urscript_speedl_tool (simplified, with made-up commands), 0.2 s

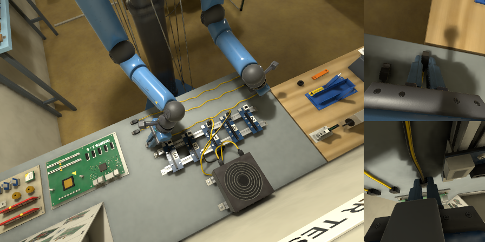R -182 752 235, -53 81 -25, 43 0 -90, 15. L 332 751 480, 48 85 23, 43 0 -90, 15. Base. Camera 777, -6 91 40, 100 7 0

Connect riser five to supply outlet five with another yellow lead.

right: speedl(in_tool([-0.058, -0.017, -0.099, -0.08, 0.14, 0.21]), a=5)
right: rq_move(255)
left: speedl(in_tool([0.064, -0.021, -0.129, -0.08, 0.00, 0.13]), a=5)
left: rq_move(255)
set_base([0.000, 0.000, 0.00])
